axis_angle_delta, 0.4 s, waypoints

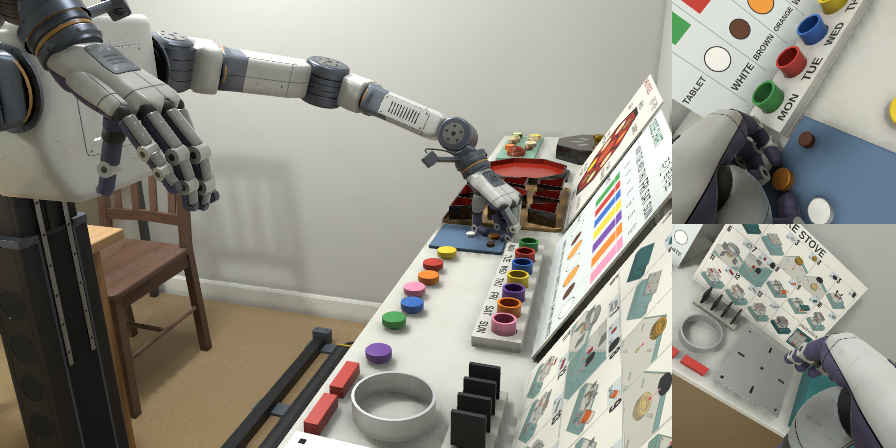R 460 -333 302, 0 0 -100, 100 0 0, 96, tips 15 -12 123, 21 106 124, 4 106 125, -13 107 122, -28 104 102. L 672 382 4, 3 -2 -100, -87 50 -4, 16, tips 17 -25 106, 17 -69 108, 7 -44 74, -10 -40 66, -21 -39 59. Base. Camera 848 -796 459, -38 87 -33, 92 38 -5

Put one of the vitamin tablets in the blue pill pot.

right position: 0.1 0.0 0.0
left position: 0.0 0.0 -0.1; rotation: 0.11 -0.73 0.68 0.1; gripper: 0.9; thumb: 0.1 -0.4 0.1; index: 0.1 0.7 0.0; middle: 0.0 0.0 0.0; ring: 0.0 0.0 0.0; little: 0.0 0.0 0.0
base: 0.0 0.0 0.0
